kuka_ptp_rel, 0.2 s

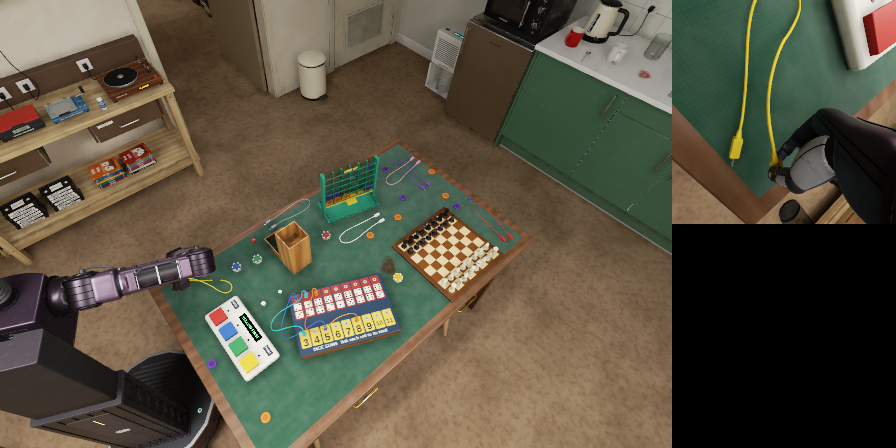R joints 38 77 -86 111 79 -48 173, 296 -274 53, 38 59 -72, -70 -33 -64, 2, tips 13 28 104, 13 48 105, 6 38 53, -9 35 47, -18 35 43. Torso joints 733. Base. Camera -571 -720 1472, 57 -15 -81, -26 -97 0

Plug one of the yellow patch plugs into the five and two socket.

PTP_REL {A1 -12.77, A2 -0.05, A3 14.54, A4 1.44, A5 -4.27, A6 -2.73, A7 0.17}
GRIP(0.0)
